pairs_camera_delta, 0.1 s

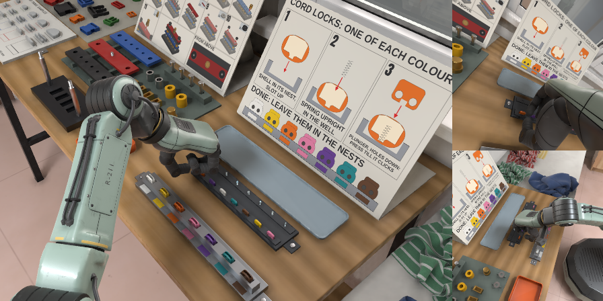R -67 43 929, 0 72 69, 93 -25 27, 0, tips 22 43 129, 24 70 131, 8 53 90, -14 49 79. Base. Camera 713, -1 -72 -70

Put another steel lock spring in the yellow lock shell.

position x=+45 y=-4 z=+9 rotation rx=+0.4 ry=+5.0 rz=+4.2 thumb thumb_x=+0 thumb_y=-1 thumb_z=+0 index index_x=+0 index_y=+0 index_z=+0 middle middle_x=+0 middle_y=+0 middle_z=-1 ring ring_x=+0 ring_y=+0 ring_z=+0 | base forward=+0 left=+0 turn_left=+0.0
